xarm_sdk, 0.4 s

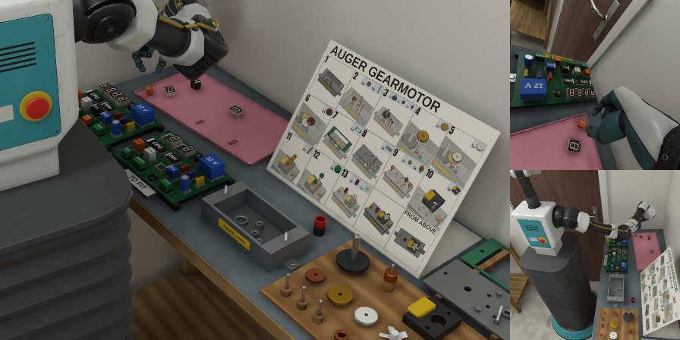R 440 -501 78, 0 0 -100, 53 85 0, 10, tips 15 29 125, 15 65 125, 6 44 74, -10 40 66, -21 39 59. Base. Camera -1113 301 1039, 66 -48 -58, -55 -83 6
arm.set_servo_cartesian([439.9, -501.0, 78.4, 179.8, 0.0, 147.8])
arm.set_gripper_position(92)
arm.move_thumb(15.0, 28.8, 124.6)
arm.move_index(15.2, 64.7, 125.3)
arm.move_middle(6.4, 43.8, 74.1)
arm.move_ring(-9.6, 40.4, 65.9)
arm.move_little(-21.0, 39.2, 59.4)
base.move(0.0, 0.0, 0.0)

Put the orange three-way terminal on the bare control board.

arm.set_servo_cartesian([443.5, -500.4, 70.5, 179.9, -0.2, 147.8])
arm.set_gripper_position(98)
arm.move_thumb(14.3, 28.8, 124.4)
arm.move_index(15.1, 64.9, 125.3)
arm.move_middle(6.3, 43.8, 73.9)
arm.move_ring(-9.7, 40.4, 65.9)
arm.move_little(-20.8, 39.1, 59.5)
base.move(-0.1, 0.0, 0.0)
